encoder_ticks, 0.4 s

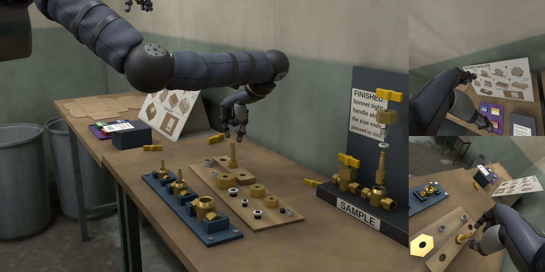R joints -11 56 21 73 97 -92 -96, 352 -540 112, 2 5 -100, 34 94 6, 13, tips 15 27 125, 15 67 125, 7 43 74, -10 40 66, -21 39 59. L joints 93 0 -73 79 54 -98 71, 580 -94 427, 0 0 -100, -100 0 0, 96, tips 15 12 123, 21 -106 124, 4 -106 125, -13 -107 122, -28 -104 102. Torso joints 853. Base. Camera -624 -1000 448, 83 47 -30, 48 -88 -3
1922,2691,2289,2879,3147,1006,951,13,15,27,125,15,67,125,7,43,74,-10,40,66,-21,39,59,3111,2051,1220,2943,2657,938,2852,96,15,12,123,21,-106,124,4,-106,125,-13,-107,122,-28,-104,102,853,0,0,2048

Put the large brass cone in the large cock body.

1947,2669,2253,2838,3127,1025,915,13,15,27,125,16,67,125,6,43,74,-10,40,66,-21,39,60,3111,2051,1220,2942,2657,939,2851,96,15,12,123,21,-106,124,4,-106,125,-13,-107,122,-28,-104,102,853,0,0,2048
